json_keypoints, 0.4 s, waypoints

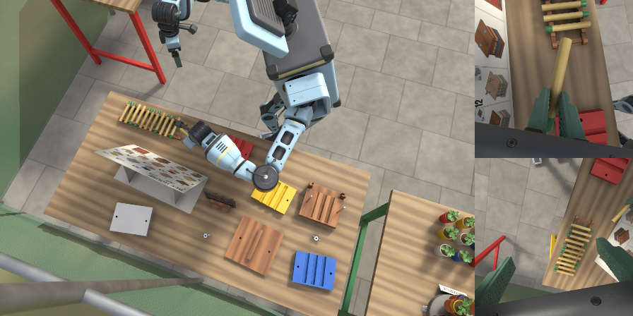R 488 -31 446, 0 0 -100, 0 100 0, 110. L 504 230 173, 24 -30 -92, -79 -62 0, 14. Base. Camera 364 840 1540, -3 -33 -94, -98 17 -3
{"right": {"points": [488.1, -30.2, 565.5, 488.2, -95.7, 445.8, 488.0, 34.3, 445.3]}, "left": {"points": [475.2, 266.4, 283.9, 490.4, 219.9, 173.0, 516.9, 240.8, 173.0]}, "base": [0.0, 0.0, 0.000]}

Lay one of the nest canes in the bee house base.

{"right": {"points": [488.0, -30.0, 565.6, 488.2, -95.5, 445.9, 488.0, 34.5, 445.4]}, "left": {"points": [475.3, 266.4, 283.6, 495.9, 224.1, 172.7, 511.6, 236.5, 172.7]}, "base": [-3.8, 3.8, 0.025]}
